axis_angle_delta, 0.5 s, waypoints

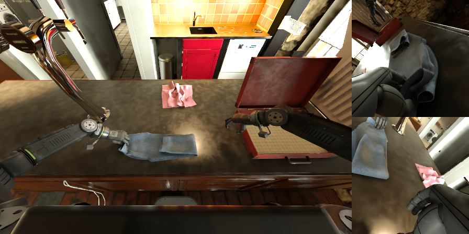R 445 -289 132, 0 0 -100, 64 77 0, 40, tips 12 13 104, 17 66 105, 3 66 105, -11 66 102, -23 68 92. L 419 296 15, 1 -8 -100, -11 99 -8, 2, tips 17 -42 100, 21 -56 105, 4 -56 105, -11 -48 101, -23 -52 92. Base. Head 0 52. Camera 128 -2 637, 62 0 -79, 0 -100 0

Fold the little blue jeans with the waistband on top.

right position: 0.0 0.1 0.0; rotation: -1.00 0.05 -0.04 0.1; gripper: 4.0; thumb: 0.0 0.0 0.0; index: 0.0 0.1 0.0; middle: 0.0 0.0 0.0; ring: 0.0 0.0 0.0; little: 0.0 -0.1 0.0
left position: -0.1 -0.2 3.4; rotation: 0.74 0.28 -0.61 0.9; gripper: 0.0; thumb: 0.2 -2.6 -1.9; index: -0.4 2.3 -0.9; middle: 0.0 1.2 -0.4; ring: 0.0 0.0 0.0
base: 0.0 0.0 0.0
